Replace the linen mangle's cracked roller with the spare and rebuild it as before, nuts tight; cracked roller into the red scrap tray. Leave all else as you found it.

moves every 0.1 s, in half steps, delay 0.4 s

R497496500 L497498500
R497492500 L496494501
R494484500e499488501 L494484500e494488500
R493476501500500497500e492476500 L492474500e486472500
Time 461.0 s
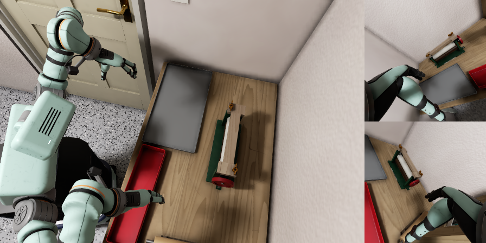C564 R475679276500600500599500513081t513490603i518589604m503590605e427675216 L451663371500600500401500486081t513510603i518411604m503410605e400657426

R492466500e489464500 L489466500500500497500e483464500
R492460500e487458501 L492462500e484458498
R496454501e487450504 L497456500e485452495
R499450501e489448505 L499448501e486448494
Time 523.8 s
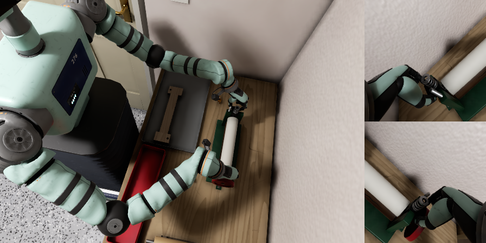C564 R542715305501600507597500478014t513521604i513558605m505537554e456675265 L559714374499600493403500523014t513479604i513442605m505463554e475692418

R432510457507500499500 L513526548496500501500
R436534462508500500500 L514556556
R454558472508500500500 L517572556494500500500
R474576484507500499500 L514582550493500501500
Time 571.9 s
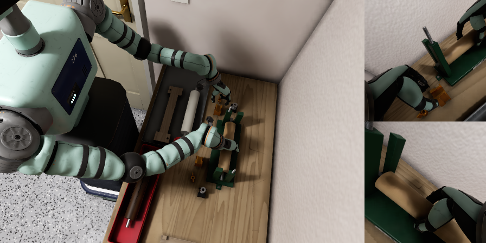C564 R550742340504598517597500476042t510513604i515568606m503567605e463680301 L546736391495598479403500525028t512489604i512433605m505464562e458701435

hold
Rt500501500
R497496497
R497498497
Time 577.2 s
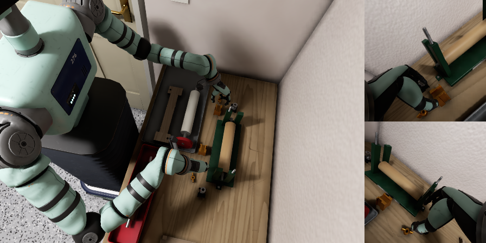C564 R517724312504598521598500483020t513516604i513561605m505537562e435689258 L546736391495598479403500525028t512489604i512433605m505464562e458701435

hold
R497496500
hold
R501494507
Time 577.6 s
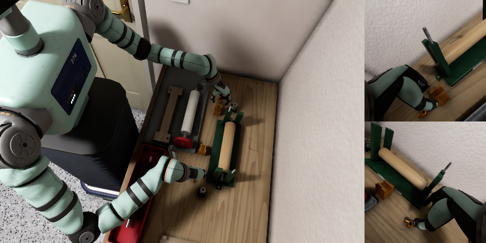C564 R517735311503598521599500483023t513514604i513564605m505536562e433691259 L546736391495598479403500525028t512489604i512433605m505464562e459701435

R507492521
R512488541500502500500
R518482563500504500500
R523482577500506500500e542506559
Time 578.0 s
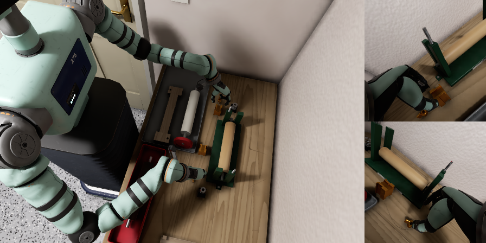C564 R517736311504598521599500483028t513511604i512568605m505536562e433692260 L546736391495598479403500525028t512489604i512433605m505464562e459701435

R525482581499506499500e545504565
R522488573499506499500e537502562
R516498554
R508508531501502499500
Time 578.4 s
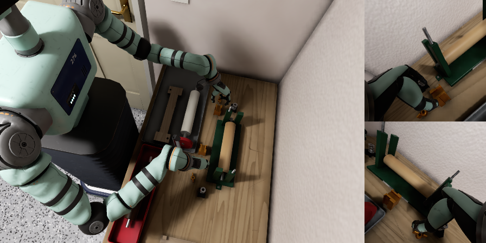C564 R521733324504598521598500480028t513511604i512568605m505536562e440693270 L546736391495598479403500525028t512489604i512433605m505464562e459701435

R501518513
R499516501
R497506497
hold
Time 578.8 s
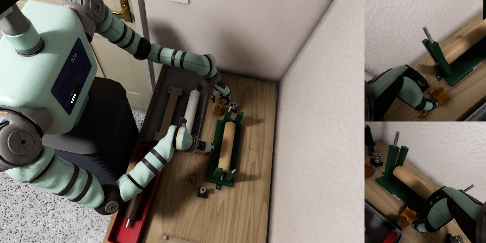C564 R525732336505598520597500478028t513511604i512568605m505536562e446694280 L546736391495598479403500525028t512489604i512433605m505464562e459701435

hold
hold
R499510499 L497510500
R499522499 L497522500501500501500
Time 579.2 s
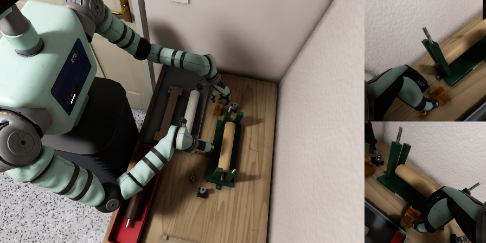C564 R525736337505598520597500477028t513511604i512568605m505536562e446694281 L546736391495598479403500525028t512489604i512433605m505464562e458701435

R499526499 L497528500
R497526497t500503500i500497500 L497526500t500497500i500503500
R497520500t500509500i500491500 L497518500t500491500i500508500
R497510500t500512500i500488500 L497510500t500488500i500512500
Rt500504500i501497500 L499502499t500497500i501504500
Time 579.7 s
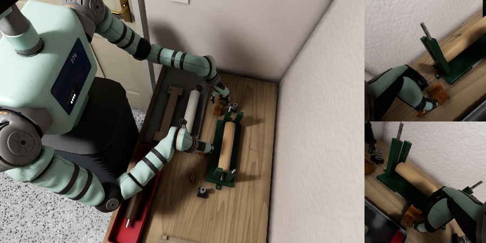C564 R525739337505598520597500477028t513511604i512568605m505536562e445695282 L546739391494598480403500525028t512489604i512433605m505464562e458701435

R499500499t500510498i501491498m500500498 Lt501492498i502509498m500500498
Rt501517496i502483495m500500497 Lt502484495i503516495m500500497
Rt502521494i503479493 Lt502479494i503519494
Rm500500497 Lt502481494i502518494m500500497
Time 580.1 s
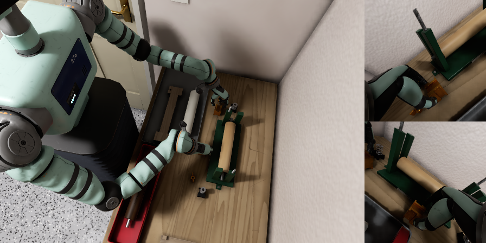C564 R525743337505598520597500477016t513519604i512559606m505536562e445695282 L546744391494598480403500525016t513481604i512441606m505464562e458701434

Rt502522493i503479493 Lt502479494i502520493
Rm500500497 Lm500500497
hold
hold
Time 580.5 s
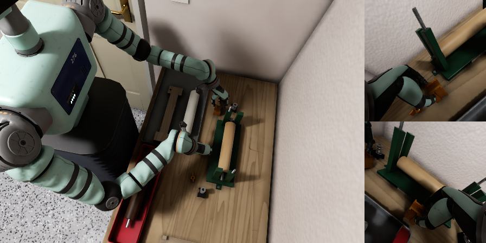C564 R525743337505598520597500477014t513521604i513558605m505537560e445695283 L546744391494598480403500525014t513479604i514442605m505464560e458701434

Rm500500498 Lm500500498
hold
hold
R497478500m500501498 L497478500m500499498
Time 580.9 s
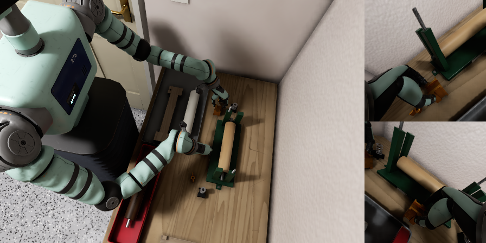C564 R525743337505598520597500477013t513521604i513558605m505537557e445695283 L546744391494598480403500525014t513479604i514442605m505464556e458701434

R497456497 L497454500
R500428492503500500500e512486480 L500424497497500500500e508496500
R505406485507500499500 L502400496493498501500e517490500
R512398472509498497500 L504390490490498501500
R518400458510500496500 L509390486490500501500
R525410445511500497500 L515392478490500504500
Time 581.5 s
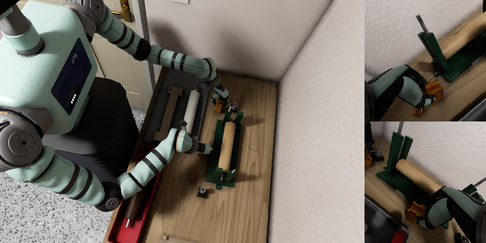C564 R525737336505598521597500477014t513521604i513558605m505538553e445694280 L546738391494598480403499525014t513479604i514442605m505463553e459701435

R533418436511500497500 L519394471487498504500t504479493
R534428426511500497500 L526402461489498503500
R536436422511500497500 L532418453491500503500
R537452423509500497500 L532452453493500501500
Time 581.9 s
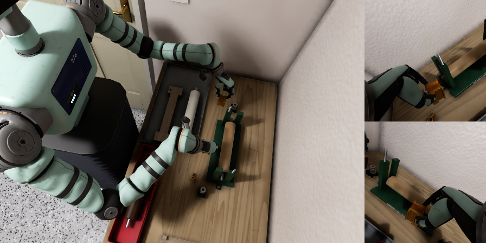C564 R529716329507596528597500477014t513521604i513558605m505538553e448689273 L548714389493596473403500524014t512479604i514442605m505463553e466696435

R533468430506500497500 L527490458493498501500
R520492454504500499500 L516524474
R508512479 L506544489497500500500
R502524493t504521493m500500499 L499546499
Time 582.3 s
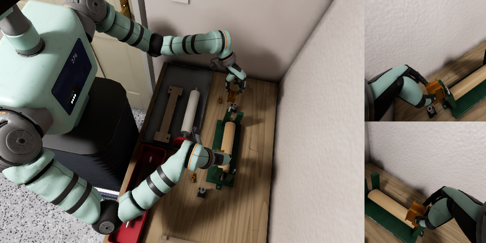C564 R537703315508593535597500478014t512521604i513558605m505538553e450683265 L554697381491594466403499523014t514479604i514442605m505463553e476689430

R497526500 L497534503
R496514501 L497516503
hold
hold
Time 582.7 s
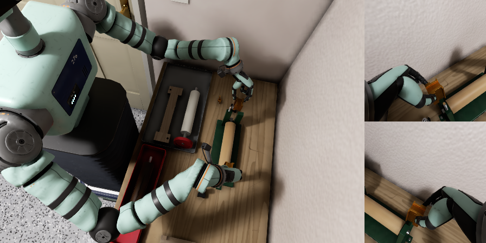C564 R542702304508592538598501478014t512521604i513558605m505538553e450680262 L559701374490592463403499523014t514479604i514442605m505463553e478688426

R497496500
L496496501499500499500
R497500503 L497500503
R497502506 L499502501
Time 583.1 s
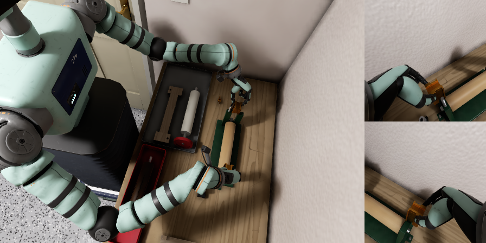C564 R542706304508592538597500478014t514521604i513558605m505538552e449681262 L559707374490592462403499523014t514479604i514442605m505463553e476690426

R498504504 L497504500
R499504501 L497504500
R497504500 L497504500
R496504501 L497504500
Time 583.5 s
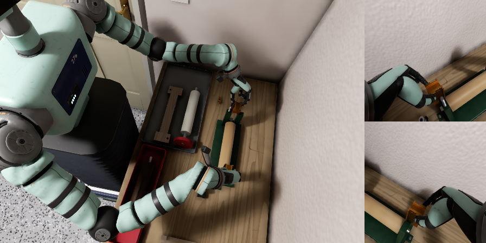C564 R542707305508592538597500478014t514521604i513558605m505538552e449682263 L559707374491592462403500523014t514479604i514442605m505463553e476690426

R497502500
hold
R497494500
hold
